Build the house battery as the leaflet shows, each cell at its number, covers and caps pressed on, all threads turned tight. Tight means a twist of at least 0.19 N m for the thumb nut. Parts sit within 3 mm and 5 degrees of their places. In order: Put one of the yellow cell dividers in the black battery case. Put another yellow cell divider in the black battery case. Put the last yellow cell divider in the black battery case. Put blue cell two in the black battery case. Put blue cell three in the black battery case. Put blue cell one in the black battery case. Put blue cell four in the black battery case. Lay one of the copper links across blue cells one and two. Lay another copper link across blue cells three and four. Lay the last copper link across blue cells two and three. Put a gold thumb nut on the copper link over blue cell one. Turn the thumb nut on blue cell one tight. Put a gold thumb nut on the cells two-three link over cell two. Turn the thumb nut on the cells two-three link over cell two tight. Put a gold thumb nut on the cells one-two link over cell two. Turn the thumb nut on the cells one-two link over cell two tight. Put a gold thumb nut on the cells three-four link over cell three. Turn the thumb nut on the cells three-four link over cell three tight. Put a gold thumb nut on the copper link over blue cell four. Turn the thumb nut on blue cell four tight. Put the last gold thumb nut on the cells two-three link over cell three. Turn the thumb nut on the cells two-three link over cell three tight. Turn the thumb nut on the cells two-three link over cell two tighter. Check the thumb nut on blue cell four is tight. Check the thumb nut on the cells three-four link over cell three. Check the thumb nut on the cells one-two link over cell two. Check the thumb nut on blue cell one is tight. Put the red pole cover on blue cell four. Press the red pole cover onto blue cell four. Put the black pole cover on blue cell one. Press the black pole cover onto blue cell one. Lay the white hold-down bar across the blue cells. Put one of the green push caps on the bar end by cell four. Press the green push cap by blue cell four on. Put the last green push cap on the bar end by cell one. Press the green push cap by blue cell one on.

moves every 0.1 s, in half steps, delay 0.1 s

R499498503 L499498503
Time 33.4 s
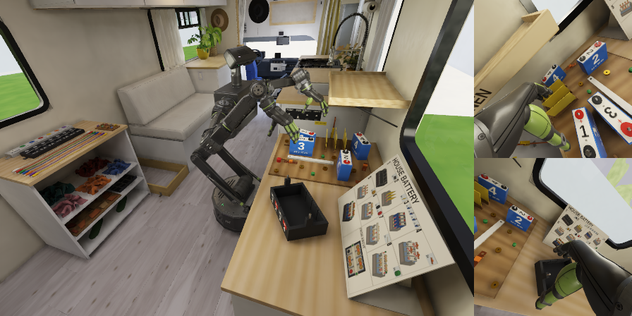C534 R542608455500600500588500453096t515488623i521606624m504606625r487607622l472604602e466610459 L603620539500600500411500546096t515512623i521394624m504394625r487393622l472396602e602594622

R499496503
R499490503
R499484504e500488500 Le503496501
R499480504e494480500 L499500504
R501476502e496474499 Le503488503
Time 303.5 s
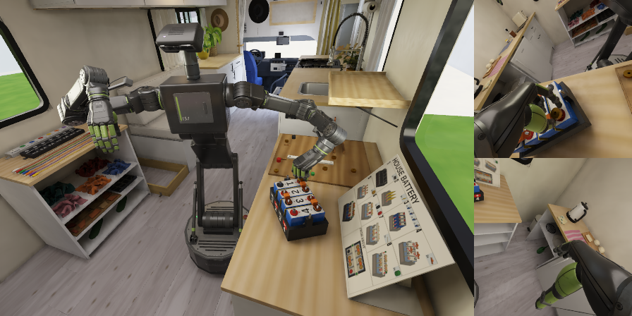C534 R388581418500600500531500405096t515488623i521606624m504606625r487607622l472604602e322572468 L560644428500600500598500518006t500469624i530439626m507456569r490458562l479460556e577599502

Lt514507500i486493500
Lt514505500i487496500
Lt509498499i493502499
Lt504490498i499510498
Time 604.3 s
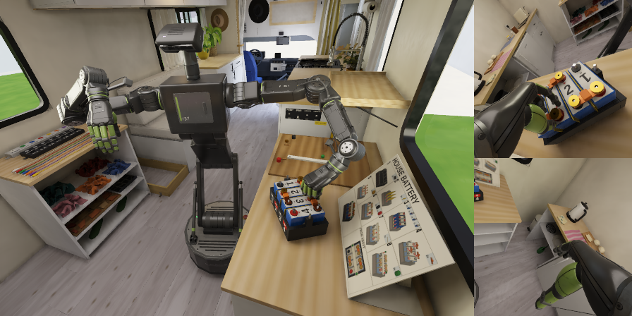C534 R388581417500600500531500405096t515488623i521606624m504606625r487607622l472604602e322572468 L564644403501600501599499515012t504472625i525434626m506456572r490459564l479460558e577563468

Lt511502499i490499499
Lt506494499i495506499
Lt503485497i500514497
Lt502482496i502518496
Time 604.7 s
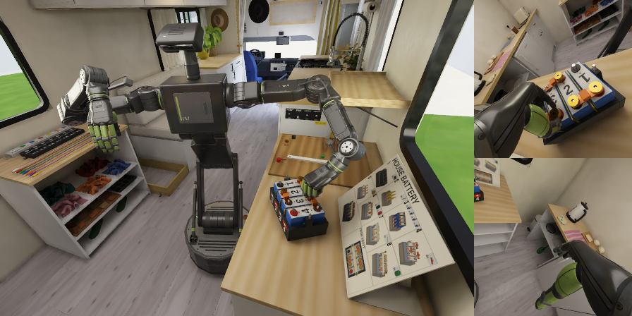C534 R388581418500600500531500405096t515488623i521606624m504606625r487607622l472604602e322572468 L564644403501600501599499515011t515471624i515434625m506456572r490459564l479460558e577563468

Lt498485496
Li503516495
Lt497485496i503516495
hold
Lt498484496i503516495
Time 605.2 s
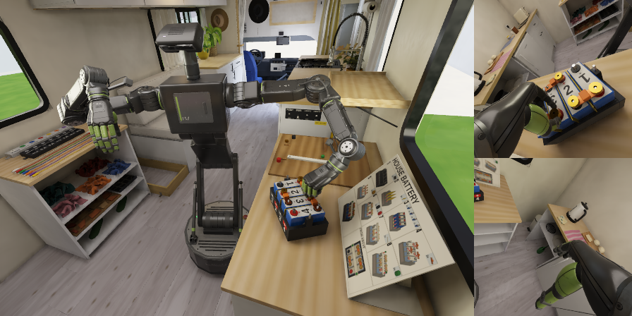C534 R388581418500600500531500405096t515488623i521606624m504606625r487607622l472604602e322572468 L564644403501600501599499515008t514469624i517436625m506456572r490459564l479460558e577563468

hold
Lt498483495i502516494
Li501516494
hold
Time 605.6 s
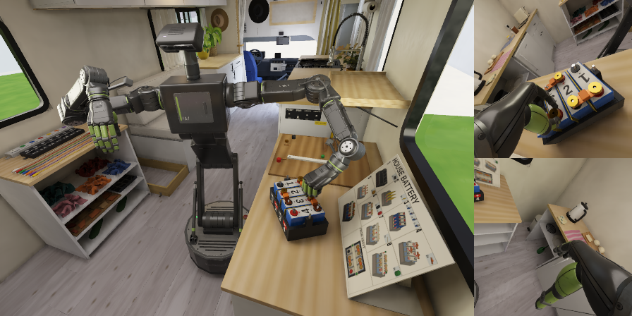C534 R388581418500600500531500405096t515488623i521606624m504606625r487607622l472604602e322572468 L564644403501600501599499516006t512468624i520438625m506456572r490459564l479460558e577563468

Lt495502500i503498500
Lt493505500i503494500
hold
Lt498504500i499495501
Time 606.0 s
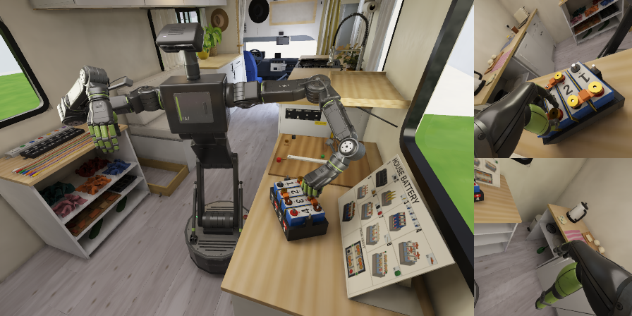C534 R388581418500600500531500405096t515488623i521606624m504606625r487607622l472604602e322572468 L564644403501600501599499516011t507471624i523435625m506456572r490459564l479460558e577563468

Lt504503500i495497500
Lt508503500i493498500
Lt508502500i494499500
Lt505496499i496504499
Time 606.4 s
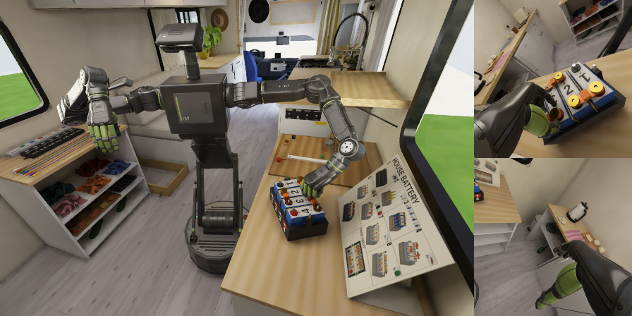C534 R388581418500600500531500405096t515488623i521606624m504606625r487607622l472604602e322572468 L564644403501600501599499515016t512475624i518431625m506456572r490459564l479460558e577563468

Lt503487498i500512498
Lt502481496i502518496
Lt498484496i503517496
hold
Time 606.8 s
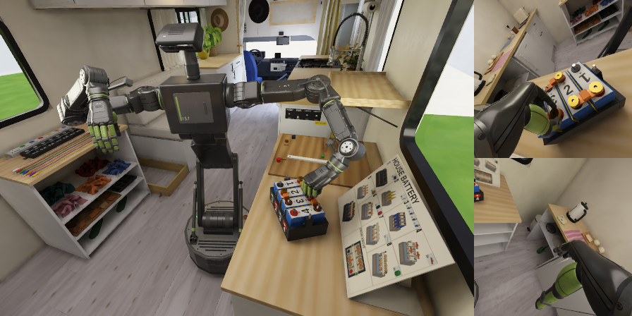C534 R388581417500600500531500405096t515488623i521606624m504606625r487607622l472604602e322572468 L564644403501600501599499515008t515469624i516436625m506456572r490459564l479460558e577563468

hold
Lt498485496
Li501515495
hold
Li502515495
Lt499484495
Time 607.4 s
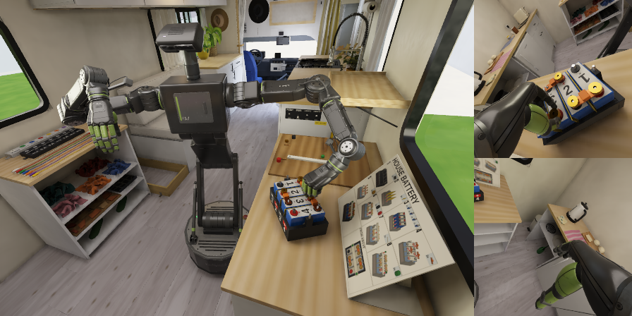C534 R388581418500600500531500405096t515488623i521606624m504606625r487607622l472604602e322572468 L564644403501600501599499516007t513469624i517437625m506456572r490459564l479460558e577563468

hold
Lt498502500i500498500
Lt497505500i500495500
Lt497506500i501494500
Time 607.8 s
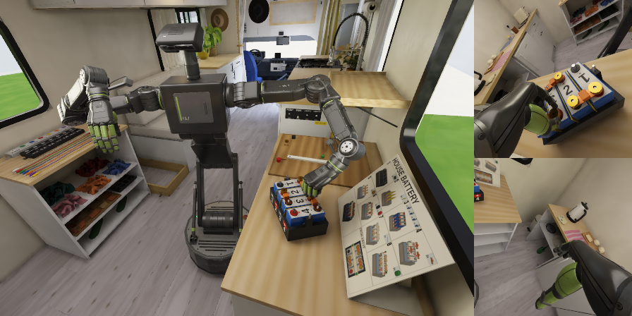C534 R388581418500600500531500405096t515488623i521606624m504606625r487607622l472604602e322572468 L564644403501600501599499516008t513470624i519436625m506456572r490459564l479460558e577563468

Li500495500
Lt501503500i498497500
Lt503501500i496499500
Lt504501500
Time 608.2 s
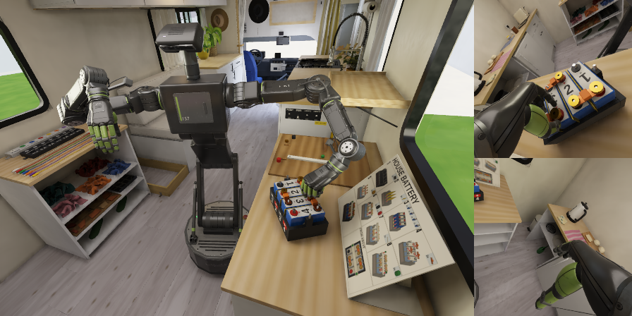C534 R388581417500600500531500405096t515488623i521606624m504606625r487607622l472604602e322572468 L564644403501600501599499515017t512475624i517431625m506456572r490459564l479460558e577563468

Lt504498500i498502500
Lt503491499i500509499
Lt502483497i501516497
Lt501482496i502518496
